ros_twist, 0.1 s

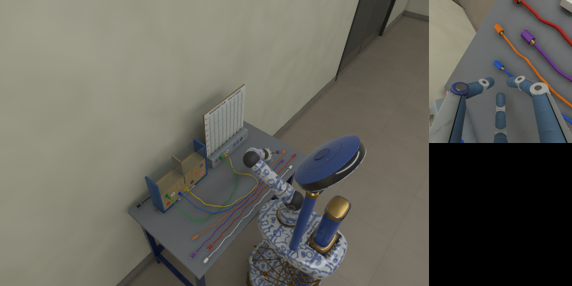R 456 -348 70, 19 -64 -74, -21 71 -67, 26, tips 0 -21 147, 18 11 147, -18 11 147. Base. Camera -269 986 1768, 47 -50 -72, -75 -66 -3

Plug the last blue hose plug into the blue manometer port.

twist: {linear: {x: 0.011, y: -0.108, z: -0.076}, angular: {x: 0.00, y: 0.00, z: 0.07}}
gripper: {position: 0.026}
thumb: {thumb_x: 0.000, thumb_y: 0.000, thumb_z: 0.000}
index: {index_x: 0.000, index_y: 0.000, index_z: 0.000}
middle: {middle_x: 0.000, middle_y: 0.000, middle_z: 0.000}
cmd_vel: {linear: {x: 0.000, y: 0.000}, angular: {z: 0.00}}
